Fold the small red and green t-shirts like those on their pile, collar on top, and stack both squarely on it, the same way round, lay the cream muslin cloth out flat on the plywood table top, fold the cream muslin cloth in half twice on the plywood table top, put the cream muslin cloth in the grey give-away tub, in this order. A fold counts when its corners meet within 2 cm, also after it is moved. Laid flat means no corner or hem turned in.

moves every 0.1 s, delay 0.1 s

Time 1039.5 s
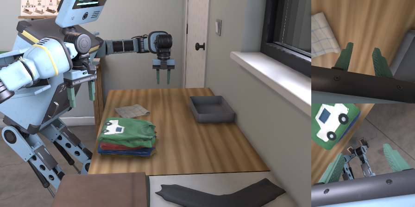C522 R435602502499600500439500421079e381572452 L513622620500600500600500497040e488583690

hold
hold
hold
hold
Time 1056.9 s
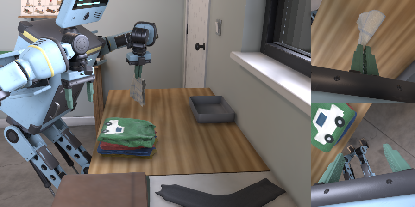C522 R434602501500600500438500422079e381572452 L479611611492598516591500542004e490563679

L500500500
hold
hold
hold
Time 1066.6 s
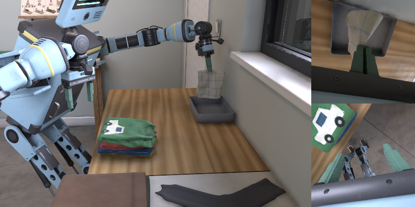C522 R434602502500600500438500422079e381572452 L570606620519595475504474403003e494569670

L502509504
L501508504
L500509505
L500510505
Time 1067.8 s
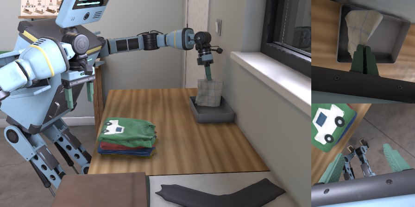C522 R434602502499600500438500422079e381572452 L571620625518595475504474403003e493576676

L500512496
L500509494
L501508490
L501508488500499500500
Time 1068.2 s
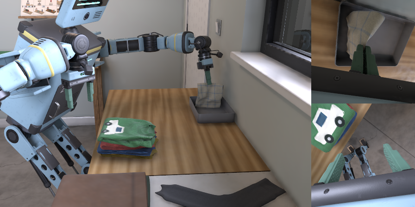C522 R434602502499600500438500422079e381572452 L571624623518595475504474403003e494578674

L501508487
L500508489
L500508489
L501507489
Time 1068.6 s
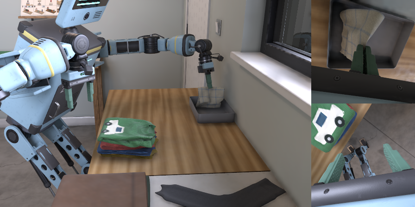C522 R434602502499600500438500422079e381572452 L571628618519595476505474403003e495579671

L501507489
L500508489
L501509489
L501509490
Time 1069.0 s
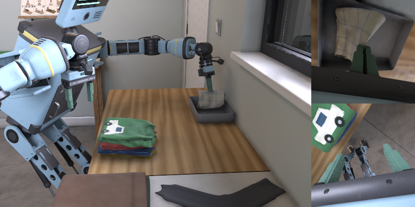C522 R434602502499600500438500422079e381572452 L571631613519595475505474403003e495581667

L501509490
L501508490
L500509490
L500509490
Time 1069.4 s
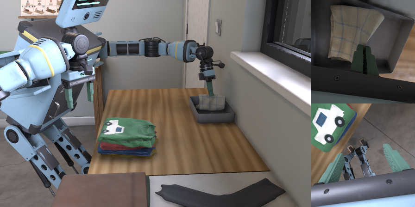C522 R434602502499600500438500422079e381572452 L572635609519595475504474404003e496583663

L500509491
L500509491
L501509491
L501508491
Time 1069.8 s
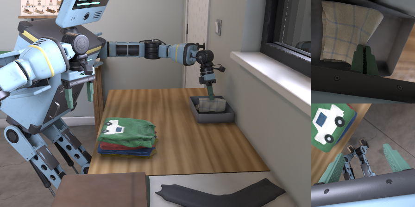C522 R434602502499600500438500422079e381572452 L572639605519595475504474403003e496584659

L500508491
L500508492
L501508492
L501508492
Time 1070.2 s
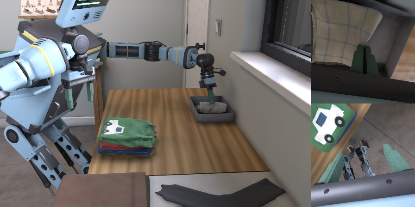C522 R434602502499600500438500421079e381572452 L572643601519595475504474403003e496586655

L500507493
L500507493
L500507493
L501508493
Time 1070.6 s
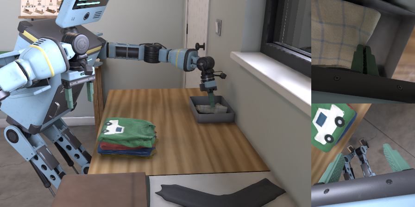C522 R434602502500600500438500422079e381572452 L572646598519595475504474403003e496588651

L501507494
L500506494
L500505494
L500506494
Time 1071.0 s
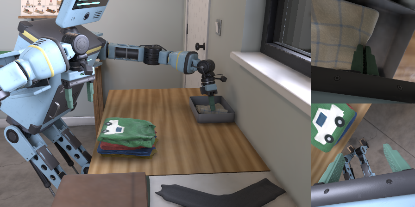C522 R434602502499600500438500422079e381572452 L572649595519595475504474403003e496589648

L501505495
L501505495
hold
hold
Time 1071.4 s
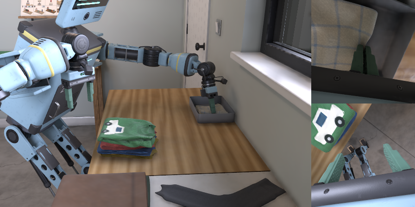C522 R434602502499600500438500422079e381572452 L572651593519595475504474403003e495590644

hold
hold
L500501499
L500503498
L500504498
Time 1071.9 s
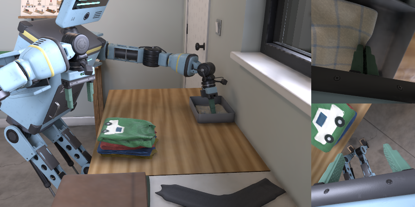C522 R434602502499600500438500422079e381572452 L572651593519595475504474403003e495590644

L500503498500500500506
L500502498
L500500497500500500507
L500498497
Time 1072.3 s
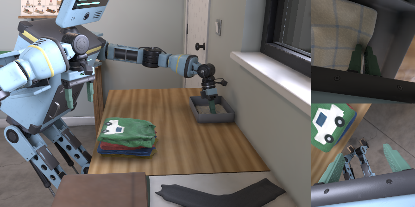C522 R434602502499600500438500422079e381572452 L572652592519595476504474403015e495591643

L500498497500500500506
L500499497
L500499497500500500506
L500499496
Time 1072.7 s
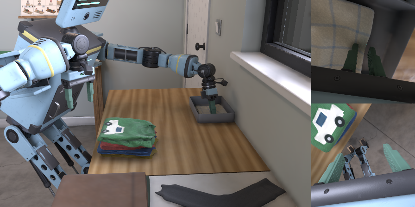C522 R434602502499600500438500422079e381572452 L572652591519595476504474403027e495591641

L500499496500500500505
L500500497
L501500498
L500500498
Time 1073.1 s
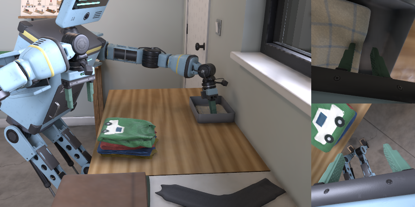C522 R434602501499600500438500422079e381572452 L572651589519595476504474403032e495590639

hold
hold
L500499501
L500496501
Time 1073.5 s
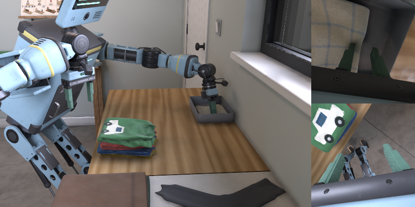C522 R434602502500600500438500422079e381572452 L572651589519595476504474403032e495590639

L499493502500500500503
L498491503
L498490504
L498488503
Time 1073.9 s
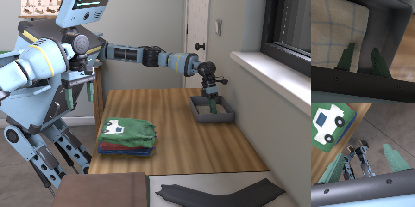C522 R434602502500600500438500421079e381572452 L572648590519595475504474403035e495589643

L498487503
L497487502
L498488503
L498488503
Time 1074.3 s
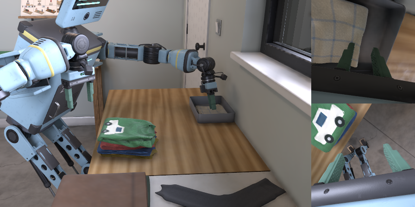C522 R434602502499600500438500422079e381572452 L571643591519595475504474403035e496586647

L498488502
L499490502
L499492502
hold
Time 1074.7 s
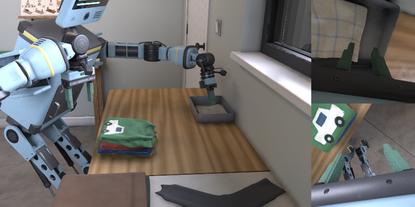C522 R434602502499600500438500422079e381572452 L570638592519595475504474404035e496584649

L500498500
hold
hold
L497501504502500501503
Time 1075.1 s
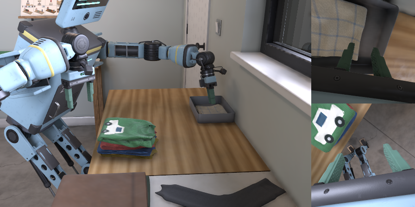C522 R434602502499600500438500422079e381572452 L570637592519595475504474404035e496583649

L494501509504501502500
L493502513505501503500e500494506
L492503515505501504500
L491504516506500504500
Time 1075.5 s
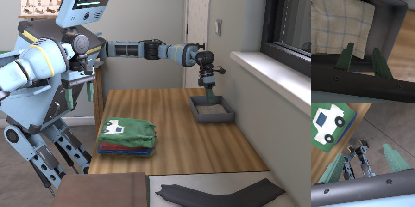C522 R434602502500600500438500421079e381572452 L567638597515597481504481402038e496582652

L491504517506500504504
L491505518507501505500
L490506519507501505500
L490508518507500505500
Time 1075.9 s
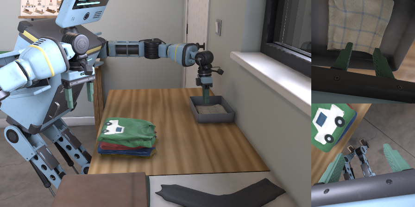C522 R434602502499600500438500422079e381572452 L563641605508599491504491401042e496581655

L492509517506500505500
L494510513505500504500
L496510509504500503503
L498511504503501503500
